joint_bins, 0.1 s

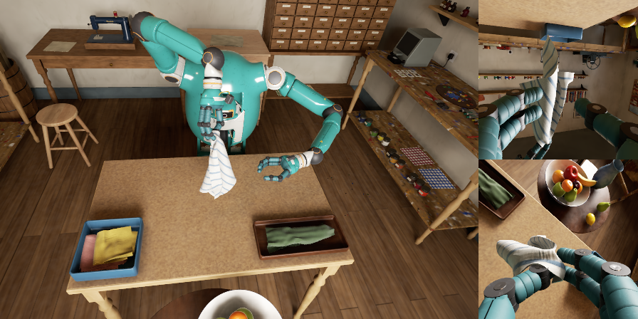R joints 149 45 -115 88 -66 64 -76, 539 -53 425, 54 0 -84, 63 -66 41, 0, tips 0 -5 143, 12 6 145, -12 7 145. L joints 39 69 -40 101 -18 35 -3, 498 150 209, 34 -94 -8, 94 34 -1, 35, tips 0 27 146, 12 -25 147, -12 -26 147. Torso joints 483. Base. Camera 1249 -50 1000, -72 9 -69, 6 100 7

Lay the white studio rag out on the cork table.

128 127 128 126 130 129 136 0 128 128 128 128 128 128 128 128 128 125 129 129 133 128 121 128 71 128 128 128 128 128 128 128 128 128 128 128 128 128
